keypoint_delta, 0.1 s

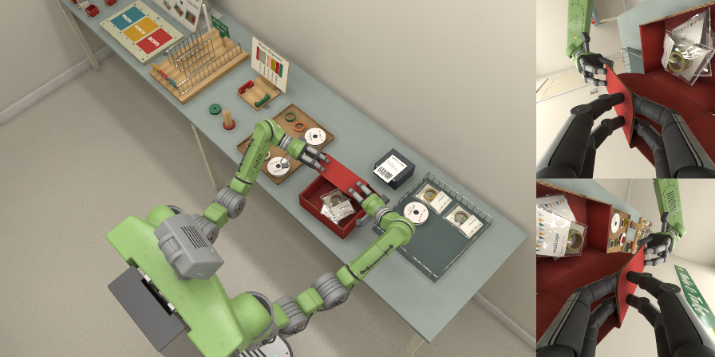R 176 1566 893, -49 30 82, -41 -91 8, 0, tips 18 -7 147, 18 9 147, -18 6 145, -18 -8 147. L 70 1566 1000, 83 30 -47, -9 91 41, 0, tips 19 7 146, 18 -9 147, -18 -7 145, -18 8 146. Base. Camera 1789, -8 85 52, 100 9 0

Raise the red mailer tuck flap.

R501494502498509494499499499t500500500i500502500m500501500r500498500 L502494501495508496500499498t500502500i500498500m500500500r500501500 B500500500
